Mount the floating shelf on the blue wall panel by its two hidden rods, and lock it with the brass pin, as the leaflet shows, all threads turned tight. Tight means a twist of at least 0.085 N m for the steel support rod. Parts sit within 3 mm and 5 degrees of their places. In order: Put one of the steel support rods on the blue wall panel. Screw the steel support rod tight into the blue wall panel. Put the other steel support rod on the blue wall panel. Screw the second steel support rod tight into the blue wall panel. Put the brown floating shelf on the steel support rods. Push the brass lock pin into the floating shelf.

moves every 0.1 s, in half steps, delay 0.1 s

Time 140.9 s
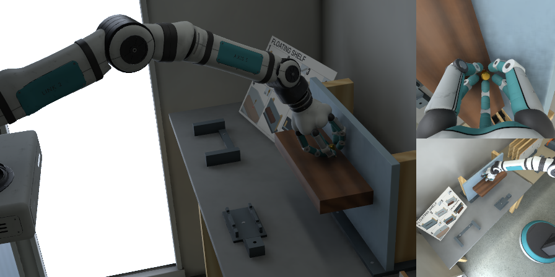C528 R558696601548587510545485412028t500478647i521493647m513517646r487518646l479493647e446600550

Rt500505500i495502500m497496500r503496500l505502500
Rt500509500i492503500m495494500r505494500l508503500
Rt500505500i495502500m497496500r504494500l506502500
Rt500505500i495502500m497496500r503496500l506502500
Rt500502499i497501499m498497499r501498499l503501499
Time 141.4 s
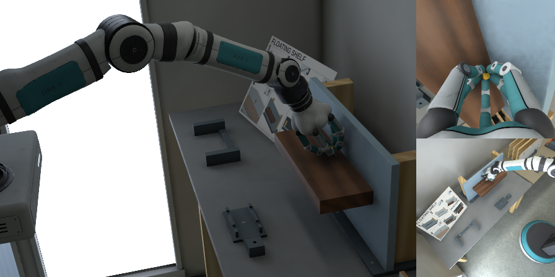C528 R558696601548587510545485412017t500485647i516495647m510514647r490513647l485495648e446600550

Rt500505497i493502496m495493496r504495496l507502496
Rt500507495i490503494m493491493r506492494l510503493
Rt500507496
Rm494492494
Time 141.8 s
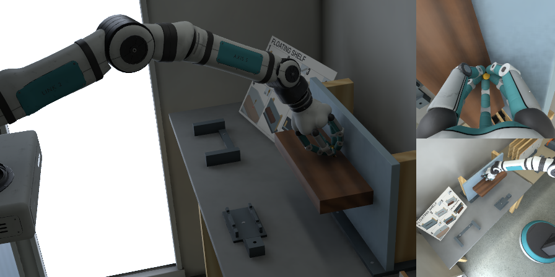C528 R558696601548587510545485412014t500486646i514496647m509513647r491512646l486496646e446600550

Rl509503495
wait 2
R502494494
R505492491
R505498491
R504502493
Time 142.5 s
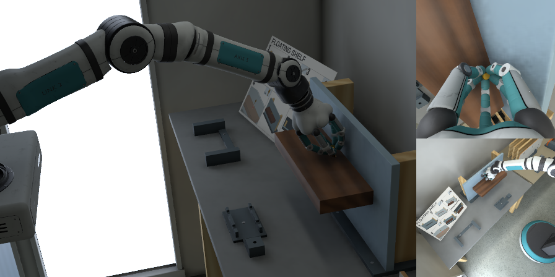C528 R559695601548587510545485412013t500486646i514496646m509512646r491511646l487496646e446600549

R499506496t500503499i496501498m498497498r503497498l504501498
R499508498r502497498
R499508498
Rt500503498
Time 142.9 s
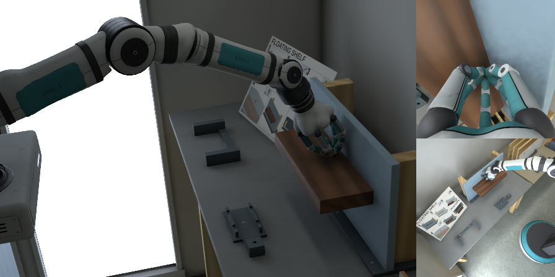C528 R559696600548587510545485412008t500488646i510496645m506510644r493510645l489497645e447601549

hold
hold
R493490496t500502499i498501499m499498499r501498499l502501499
R485476495t500500501i500501500m500500501r501500500l500501500
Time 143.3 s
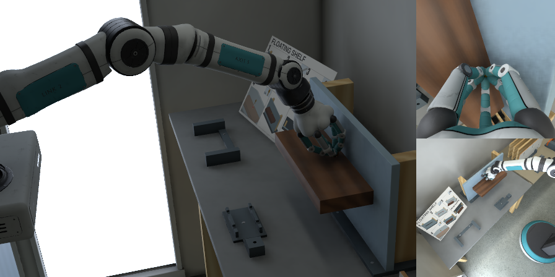C528 R559696600548587510545485412008t500488645i511496645m506509644r492510645l489496645e446600549

R469462493t500497501i503499501m502502501r498502501l497499501
R452452487501500498500t500493501i507497501m505506501r496506501l493498501
R436444485501500496500t500490500i510496501m507509501r494509501l490497501
R428444482499500496500t500488500i512496501m508511501r492511501l488496501
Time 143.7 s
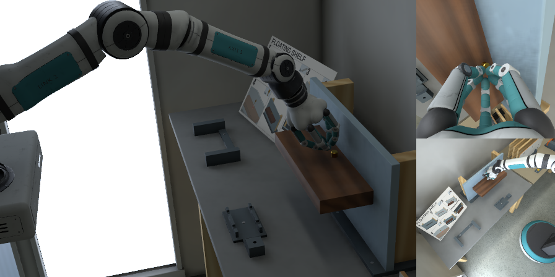C528 R552688599549587510545485412017t500483646i515495645m509513645r490513645l485495646e440584547

R430448483499500496500t500488500i513496501m508511501r492511501l487496501
R438454485501500496500t500489501i511497501m507510501r493510501l489496501
R452464487t500493500m505506500r496506500l492497500
R467476490i504499500m502503500
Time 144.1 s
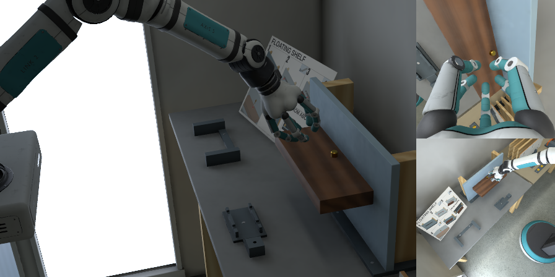C528 R538678596552585511545484412047t500469647i528491647m518525646r482525647l472491647e430568544

R485488495
hold
hold
R497498495
